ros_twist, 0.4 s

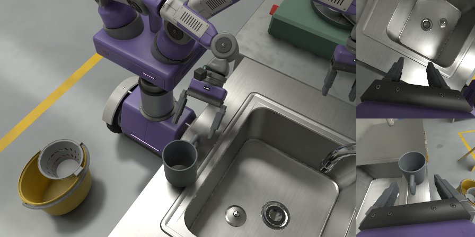R 363 416 287, 81 10 -57, 13 -99 0, 94. L 75 696 329, 32 11 -94, 31 -95 0, 60. Camera 771 638 1040, -45 -30 -84, -56 83 0

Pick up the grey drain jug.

right_twist: {linear: {x: 0.017, y: 0.005, z: -0.045}, angular: {x: 0.00, y: 0.00, z: 0.00}}
right_gripper: {position: 0.094}
left_twist: {linear: {x: 0.000, y: 0.000, z: 0.000}, angular: {x: 0.00, y: 0.00, z: 0.00}}
left_gripper: {position: 0.060}
